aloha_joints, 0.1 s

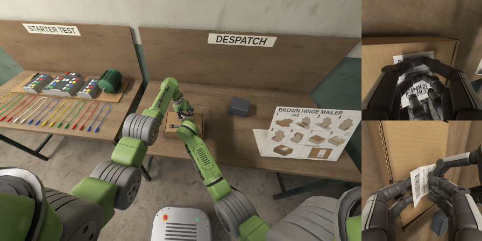R joints -30 -24 67 60 0 -78 55, 580 -10 905, 68 0 -74, 74 -1 68, 25, tips 18 -21 145, 18 20 147, -18 20 146, -18 -20 145. L joints -11 38 42 5 55 -100 128, 643 -16 895, -2 -41 -91, -1 -91 41, 0, tips 18 8 146, 18 -4 144, -18 -5 145, -18 7 146. Torso joints 723. Base. Camera 108 4 1562, 61 3 -80, 5 -100 0
[-0.194, 0.666, 0.736, 0.095, 0.956, -1.739, 2.239, 0.00, 0.018, 0.008, 0.146, 0.018, -0.004, 0.144, -0.018, -0.005, 0.145, -0.018, 0.007, 0.146, -0.520, -0.421, 1.170, 1.050, 0.004, -1.362, 0.953, 0.20, 0.018, -0.021, 0.145, 0.018, 0.020, 0.147, -0.018, 0.020, 0.146, -0.018, -0.020, 0.145, 0.723, 0.000, 0.000, 0.000]

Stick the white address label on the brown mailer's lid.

[-0.194, 0.672, 0.718, 0.095, 0.954, -1.733, 2.233, 0.00, 0.018, 0.006, 0.145, 0.018, -0.006, 0.145, -0.018, -0.004, 0.144, -0.018, 0.004, 0.145, -0.524, -0.431, 1.173, 1.054, 0.007, -1.369, 0.958, 0.04, 0.018, -0.011, 0.143, 0.018, 0.002, 0.140, -0.018, 0.004, 0.140, -0.018, -0.005, 0.140, 0.723, 0.000, 0.000, 0.000]
